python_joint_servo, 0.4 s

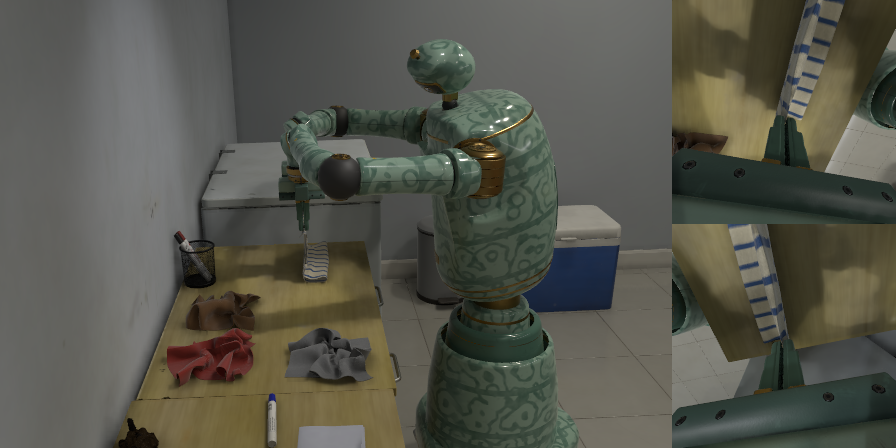R joints 104 33 -82 108 133 -121 26, 499 -125 889, -1 -1 -100, 100 -1 -1, 2. L joints 109 18 -89 97 131 -112 25, 503 34 888, -1 0 -100, -100 1 1, 2. Torso joints 189. Base. Camera 491 1752 1482, -4 -94 -33, -100 5 -3
right.servo_j([1.824, 0.583, -1.439, 1.877, 2.314, -2.106, 0.451])
right.gripper.move(0.002)
left.servo_j([1.908, 0.320, -1.548, 1.701, 2.285, -1.957, 0.440])
left.gripper.move(0.002)
torso.move(0.189)
base.move(0.000, 0.000, 0.000)

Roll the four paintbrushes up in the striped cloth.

right.servo_j([1.819, 0.617, -1.452, 2.012, 2.265, -2.068, 0.529])
right.gripper.move(0.003)
left.servo_j([1.911, 0.344, -1.568, 1.833, 2.236, -1.919, 0.526])
left.gripper.move(0.003)
